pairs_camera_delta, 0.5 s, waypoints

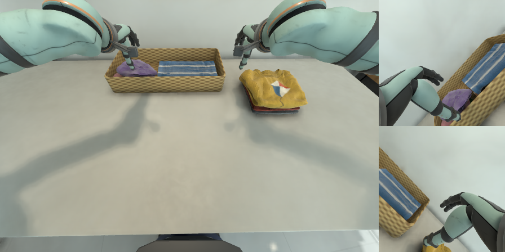R 156 -221 420, -2 22 98, -3 -98 22, 68, tips 13 -1 105, 18 80 106, 3 80 106. L -171 -220 420, 1 21 98, -4 98 -21, 70, tips 12 2 105, 18 -81 106, 3 -80 106. Base. Head 0 34. Camera 400, 0 -58 -81

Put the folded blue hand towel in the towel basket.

R: position x=+40 y=+49 z=-35 rotation rx=-0.2 ry=+0.1 rz=+0.0 grip=+13 thumb thumb_x=+0 thumb_y=-8 thumb_z=-1 index index_x=+0 index_y=+7 index_z=-1 middle middle_x=+0 middle_y=+8 middle_z=-1 | L: position x=-40 y=+49 z=-35 rotation rx=-0.1 ry=+0.0 rz=+0.0 grip=+11 thumb thumb_x=+1 thumb_y=+7 thumb_z=-1 index index_x=+0 index_y=-7 index_z=-1 middle middle_x=+0 middle_y=-8 middle_z=+0 | base forward=-1 left=+0 turn_left=+0.0 | head pan=+0.0 tilt=+0.1
